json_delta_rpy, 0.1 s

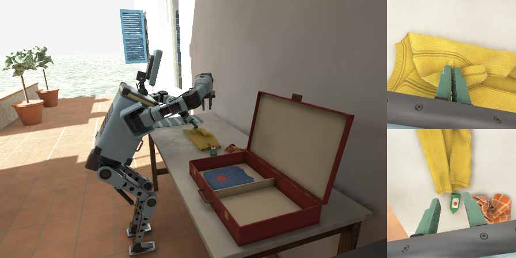R 548 -132 1078, 1 -1 -100, 100 -1 1, 39. L 553 138 870, 65 -1 -76, -1 -100 1, 4. Base. Camera -64 -1702 1480, 29 90 -31, 95 -32 -3

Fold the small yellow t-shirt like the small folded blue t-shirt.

{"left": {"position": {"x": -4.6, "y": 0.0, "z": -4.9}, "grip": 0.06}}
